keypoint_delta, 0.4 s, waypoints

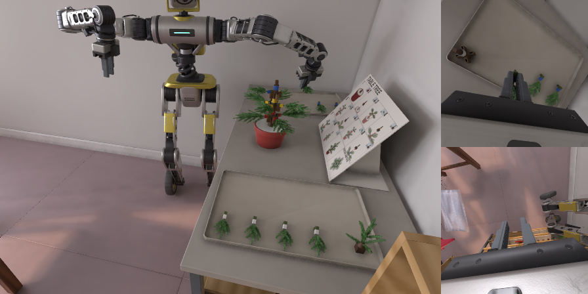R -442 326 1003, -16 99 3, 17 0 99, 25. L 425 455 1236, -2 89 46, 97 -10 22, 8. Base. Camera 1376, 1 56 83, 100 -1 0

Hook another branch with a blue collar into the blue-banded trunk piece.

R501500500498500500498500500 L457433429472515471497515457 B500500500
